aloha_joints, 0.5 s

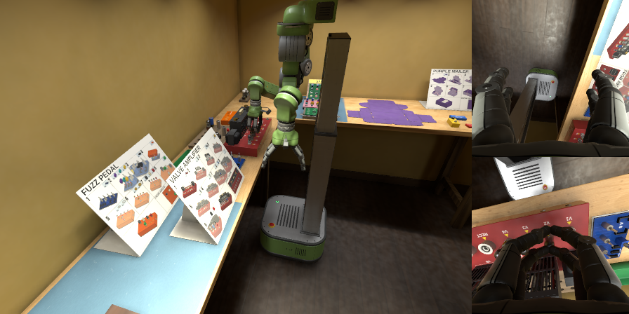R joints -63 -13 48 80 117 150 101, 259 141 129, 3 1 -100, 18 98 1, 0, tips 18 -6 146, 18 7 146, -18 3 143, -18 -9 144. L joints 96 -28 88 54 118 151 -151, 41 573 204, 0 0 -100, 99 12 0, 126, tips 18 74 147, 18 -74 147, -18 -74 147, -18 74 147. Torso joints 840. Base. Camera -44 1382 722, 28 -81 -51, -95 -30 -4
[1.669, -0.497, 1.537, 0.947, 2.057, 2.628, -2.638, 1.00, 0.018, 0.074, 0.147, 0.018, -0.074, 0.147, -0.018, -0.074, 0.147, -0.018, 0.074, 0.147, -1.094, -0.235, 0.843, 1.393, 2.042, 2.617, 1.760, 0.00, 0.018, -0.006, 0.146, 0.018, 0.007, 0.146, -0.018, 0.003, 0.143, -0.018, -0.009, 0.144, 0.840, 0.000, 0.000, 0.000]

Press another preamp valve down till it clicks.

[1.671, -0.506, 1.547, 0.949, 2.054, 2.632, -2.643, 1.00, 0.018, 0.074, 0.147, 0.018, -0.074, 0.147, -0.018, -0.074, 0.147, -0.018, 0.074, 0.147, -1.036, -0.388, 1.020, 1.406, 1.928, 2.778, 1.672, 0.00, 0.018, -0.003, 0.145, 0.018, 0.003, 0.145, -0.018, 0.002, 0.144, -0.018, -0.004, 0.144, 0.840, 0.000, 0.000, 0.000]
